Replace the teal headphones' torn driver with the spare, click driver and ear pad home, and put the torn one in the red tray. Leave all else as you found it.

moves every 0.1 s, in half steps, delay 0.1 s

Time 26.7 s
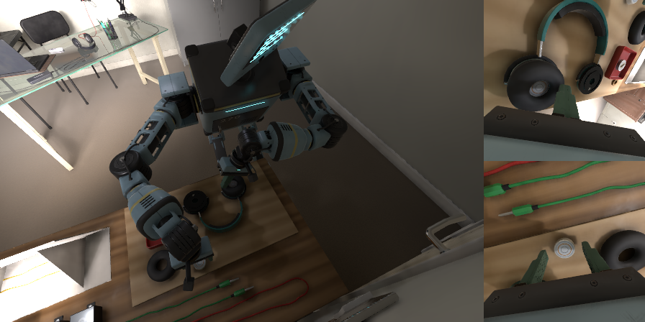C552 R458684290500600500407500464065e407636348 L473676357452585480420448470000e573642390

hold
R500502497500500500460
R500502497500500500460
R500504497500500500460
R500504497500500500460
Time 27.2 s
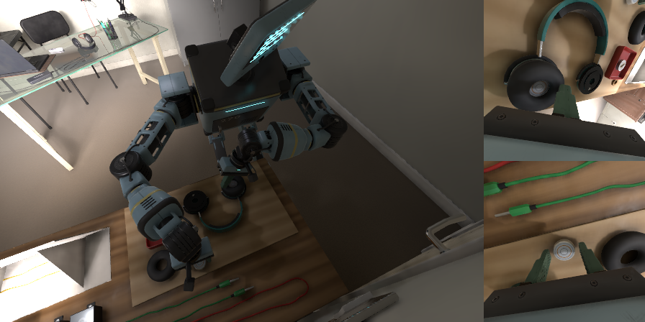C552 R458686290500600500407500464046e407636348 L473676357452585480420448470000e573642390

R499504498500500500490
R499504498502500499490
R498504497502500499490
hold
hold
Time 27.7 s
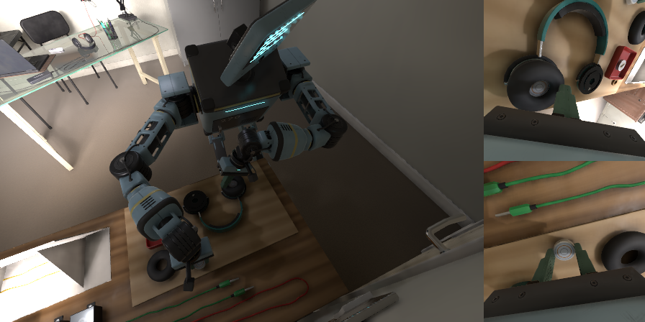C552 R458686290501600500407501464038e407637348 L473676357451585480420448470000e573642390

hold
R500504497
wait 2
R497472507
R495444523502500499500
R488450555502500496500
R483472583503500493500
R479488598504500492500
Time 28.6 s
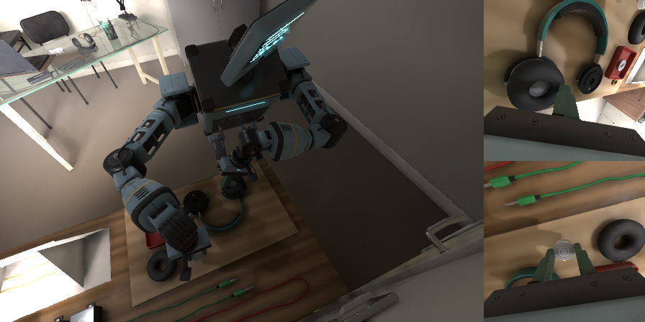C552 R457677297502600500407502464037e401633350 L473676357451585480420448470000e573642390

R480498603505500494500
R481502602505500494500
R481504602505500494500e438498541
R479504603505500494500
R480506600505500494500
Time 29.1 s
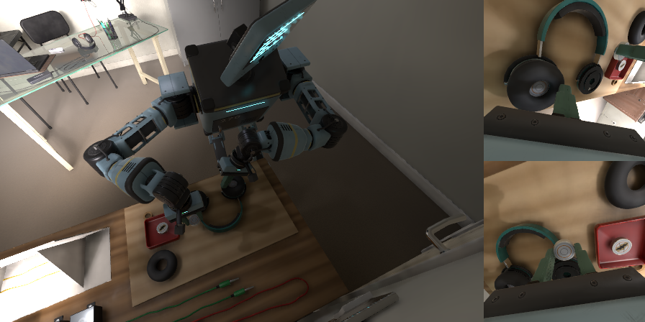C552 R452676325508600502407508464037e381634360 L473676357451585480420448470000e573642390

R483514583504500495500
R488520562504500495500
R494516533
hold
R500502497
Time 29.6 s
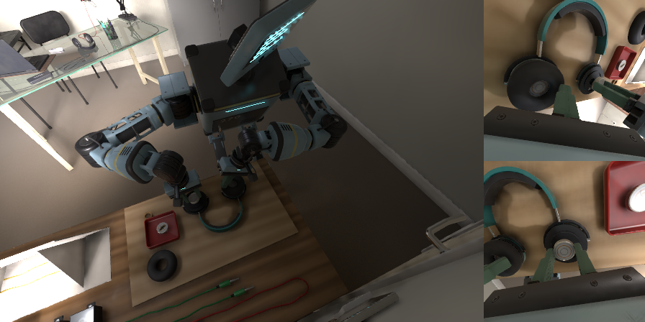C552 R448678345513599505408513464037e370635370 L473676357452585480420448470000e573642390

hold
hold
R498508497
R498514497
R499514498502500499500
R498510497
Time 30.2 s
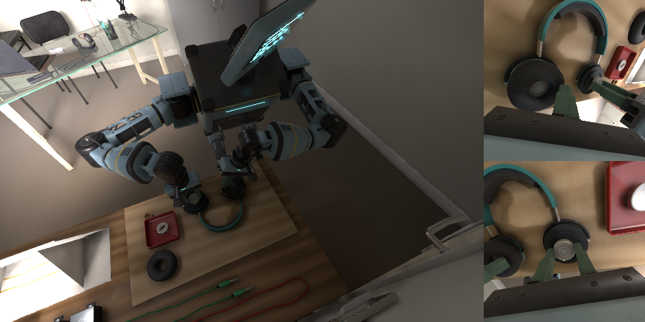C552 R448680345513599505408513464037e370636370 L473676357451585480420448470000e573642390

R495508496
R494506495
R497506495496498508500
R499510496494500516500 L502538499
R500510497494500519500
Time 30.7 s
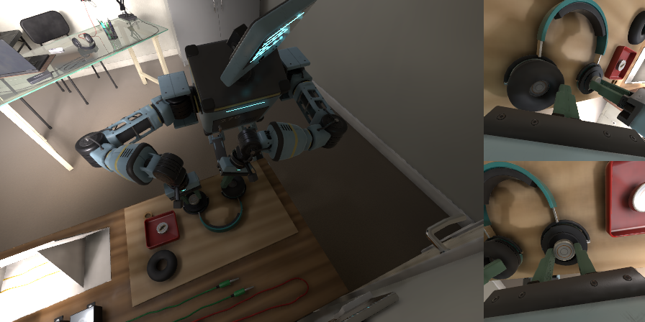C552 R448681345511599504408512463037e370636370 L473676357451585480420448470000e573642390

R502510499494500516500
R500508497497500510500
hold
R500508497
hold
hold
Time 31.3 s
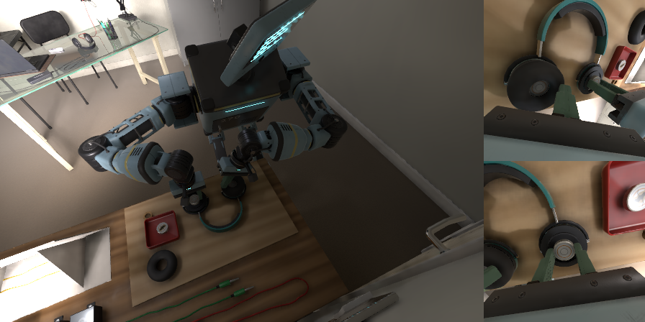C552 R448682345500600500407500464037e374636366 L473676357451585480421448470000e573642390

R500514497
R500522497
R500528497
R500534497
Re500502500
R500534497
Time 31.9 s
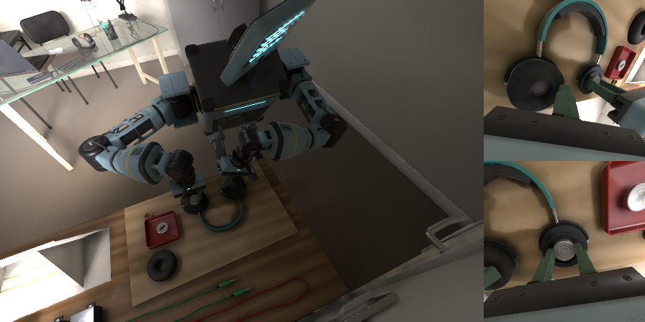C552 R448682345500600500407500464038e374637366 L473676357451585480421447470000e573642390

hold
hold
R500516497
R500502497
R500498497
hold
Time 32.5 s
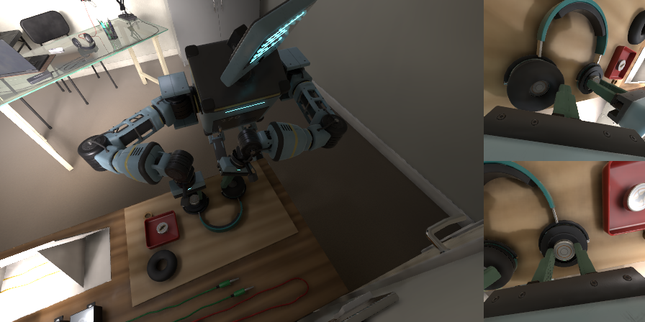C552 R448682345500600501407500463038e374636366 L473676357451585480421447470000e573642390

hold
R500502497
hold
hold
hold
R499502498500500500513
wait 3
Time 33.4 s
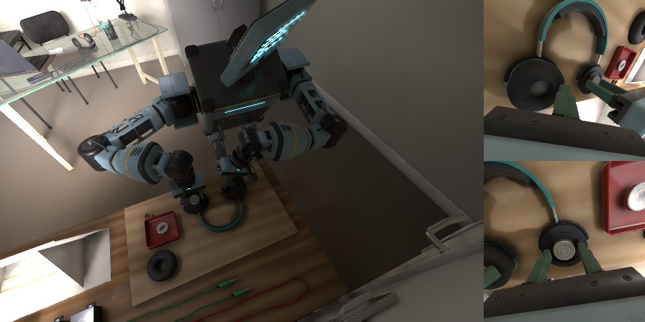C552 R448682345500600500407500463050e374636366 L473676357451585480421448470000e573642390

R497494490
R491476470500502500500
R484470446500506500540
R475480420500510500540
R468494403500510500540
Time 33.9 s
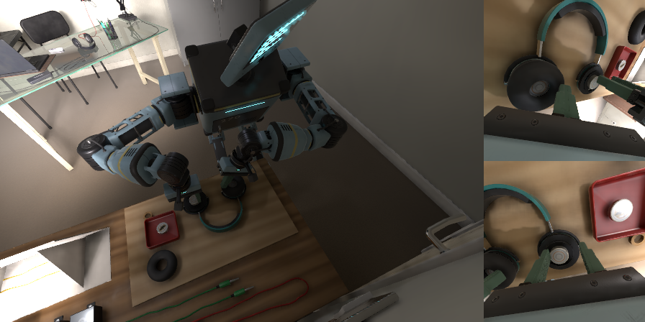C552 R445677337500600500406500466062e374634366 L473676357451585480421448470000e573642390

R463502396500510500540
R463504396498510501527
R463504396498510501500
R463504396500510500500e530494476
R465506395498510501500e536494475
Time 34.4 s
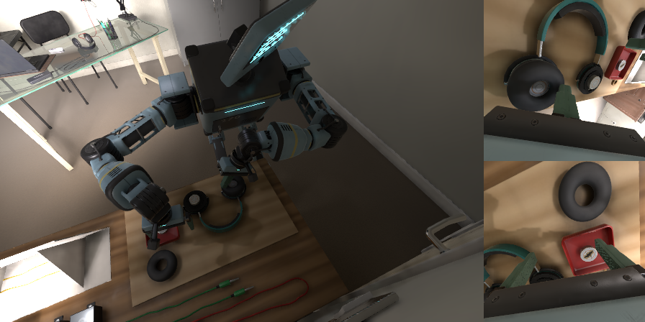C552 R435676309500600500403500476110e379635362 L473676357451585480421448470000e573642390

R468512403498510501500e542494470
R473522416498508501500e540500474
R479524439498506501500
R491516470
R497508490
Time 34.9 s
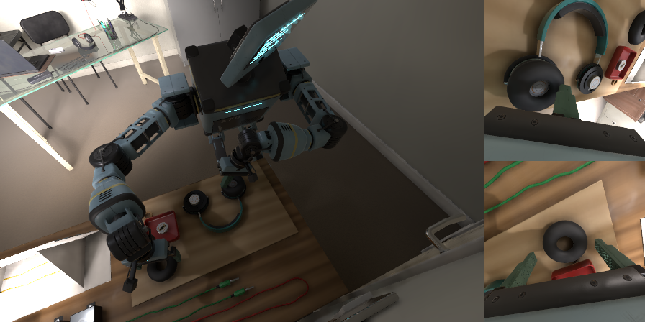C552 R428680289500600500401500483110e389634355 L473676357451585480420448469000e573642390

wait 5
R500504497
hold
hold
R499514498
R497526500502500499500
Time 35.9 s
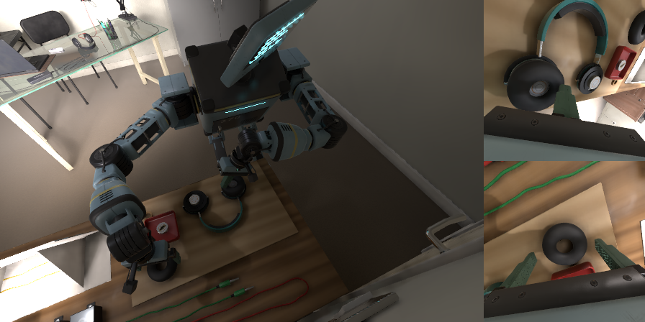C552 R428680288500600499401500483110e390634355 L473676357451585480421448470000e573642390

R497534500
R500534497
R500528497
R500520497
hold
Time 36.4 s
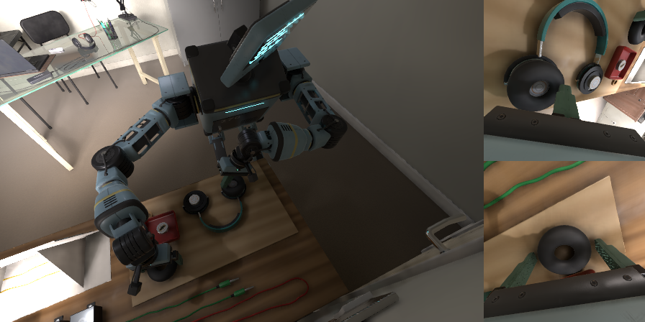C552 R428688288500600500401500483110e389637355 L473676357451585480421448470000e573642390

R499506498
R499504498502500499460
R500504497502500499460
R500502497500500500460
R500502497500500500460
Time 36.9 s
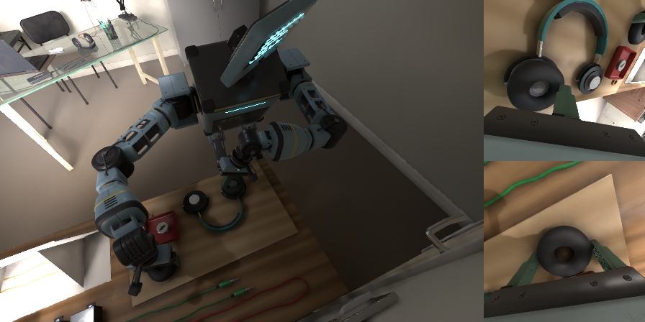C552 R428688289501600500401501483093e389638355 L473676357451585480421448470000e573642390

R500502497500500500490
R500502497500500500490
R499502498500500500490
R498504497
hold
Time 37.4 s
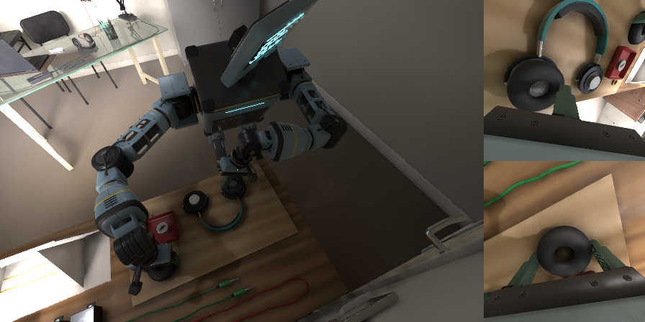C552 R428688289500600500401500483093e389638355 L473676357451585480421448470000e573642390

hold
R500502497
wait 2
R500470500
R503438508501498502500
R515436536500494503500
R525454566500492503500
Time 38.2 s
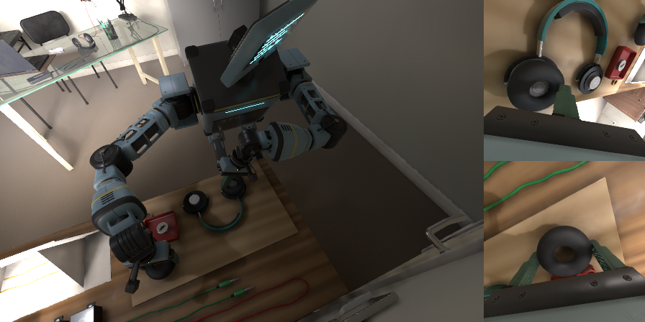C552 R428681290500600500402500482093e389635355 L473676357451585480420448470000e573642390

R530476584501492504500
R533492592501492504500
R534500593501490504500
R534502593501490504500
R534504593502492503500e485496513
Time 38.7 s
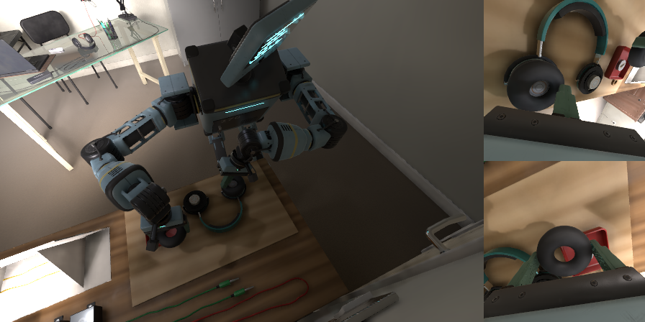C552 R437674312496600498404496474093e380634361 L473676357451585480421448470000e573642390

R534506593502492503500e491492509
R536506592500490503500
R534512589500490503500
R526524572501494502500
R519534548503496500500
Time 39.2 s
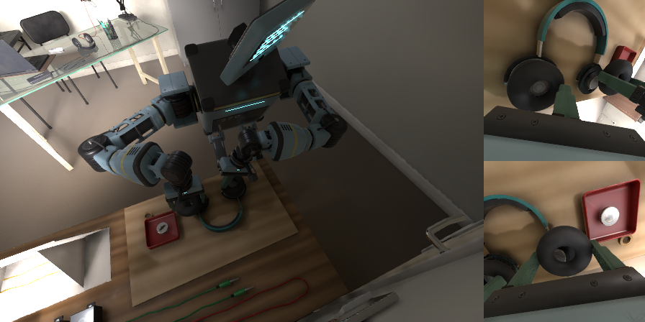C552 R446675338493600496406492466093e377633363 L473676357451585480421447470000e573642390

R509526523
hold
R500502497500500500500
hold
hold
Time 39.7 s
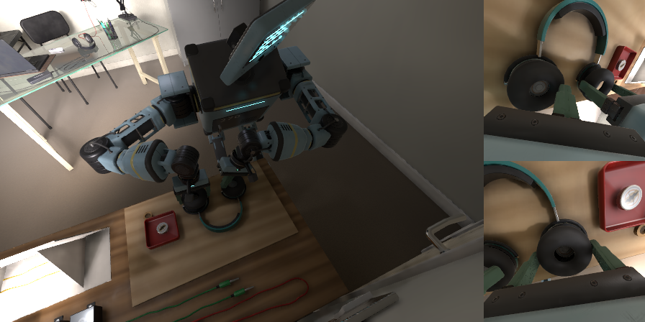C552 R449680345492600497407492464093e378635363 L473676357451585480420448470000e573642390

R500508497
R500512497500498500500
R499514496
R498512497
R494508495
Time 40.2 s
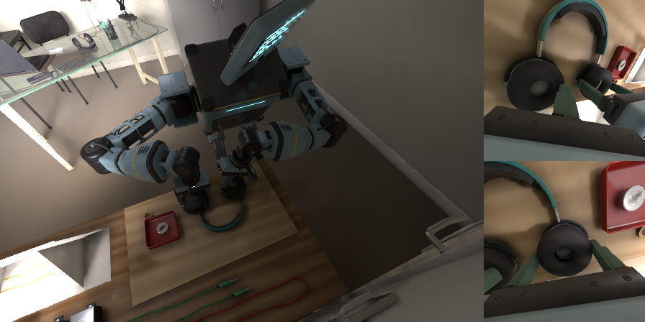C552 R449681345492600497407491463093e378635363 L473676357451585480421448470000e573642390

R491508494
R494510495502500496500
R498510497504500492500
R499510498504500492500
R502510499505500494500
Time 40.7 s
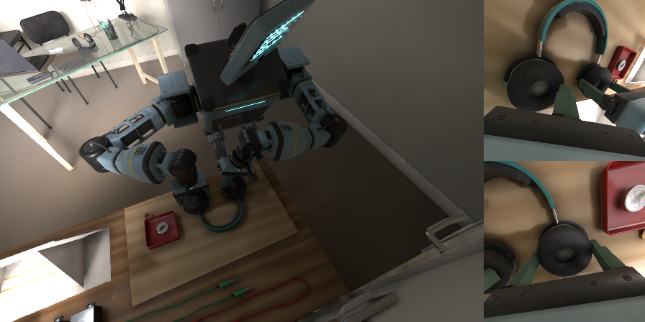C552 R448682345496600498407496463093e376636365 L473676357451585480421447470000e573642390

hold
hold
R500514497500500500500
R500522497
R500530497
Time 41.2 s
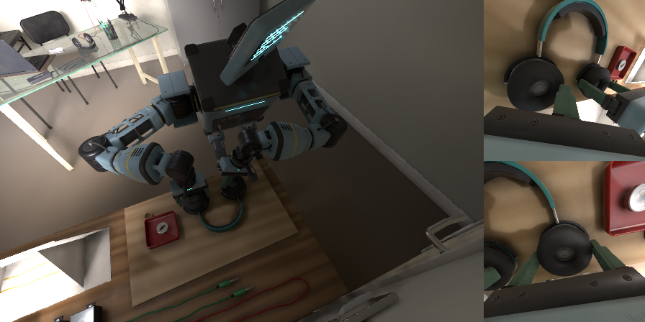C552 R448683345500600500407500463093e374636366 L473676357451585480420448470000e573642390

R502536499
hold
R502534499
hold
R502534499
R502532499
R502516499
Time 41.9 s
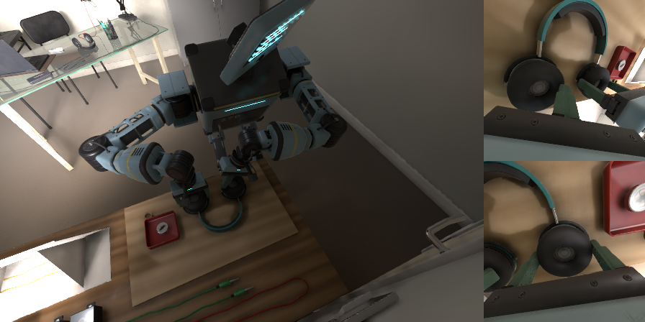C552 R448683345500600499407499463093e374637366 L473676357451585480421447470000e573642390

R502502499
R502498499
hold
hold
R500502497500500500500
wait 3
R500502497500500500517
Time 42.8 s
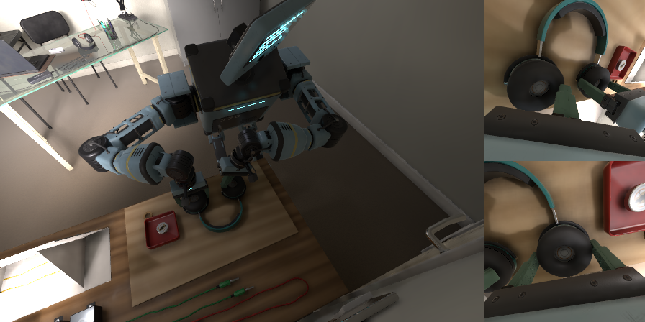C552 R448683345499600499407499463093e374637366 L473676357451585480420448470000e573642390

hold
hold
hold
R499490498 L502530499
R496458498502500499500 L502514499
